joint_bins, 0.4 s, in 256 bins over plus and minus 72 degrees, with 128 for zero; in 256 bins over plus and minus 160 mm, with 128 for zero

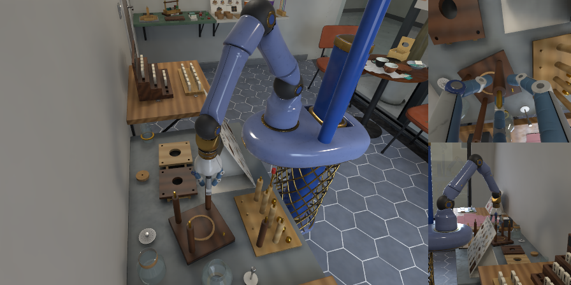R joints -24 33 13 111 -11 37 -98, 419 244 160, -1 0 -100, -78 63 1, 30, tips 0 -23 146, 20 11 147, -20 11 147. Torso joints 587. Base. Camera 522 784 815, -17 -75 -64, -98 20 2

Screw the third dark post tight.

146 132 151 127 106 132 57 39 128 129 128 126 127 127 131 127 127 128 128 128 128
